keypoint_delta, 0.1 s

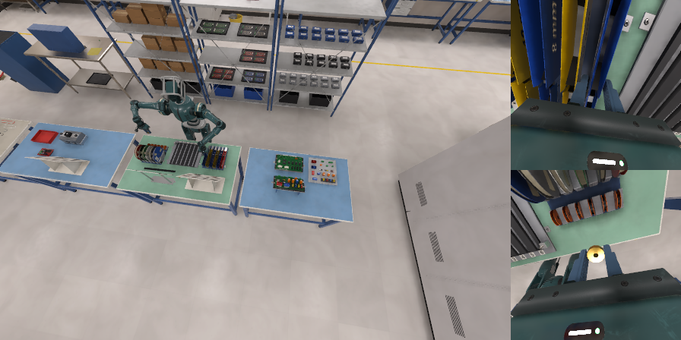R -1226 1583 1208, 0 100 0, -99 0 16, 29. L -589 1750 1012, 0 100 -1, -99 0 14, 29. Base. Camera 1799, 0 91 42, 100 0 0

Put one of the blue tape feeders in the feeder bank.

R500500500472500505528500495 L500500500528500496472500504 B500500500
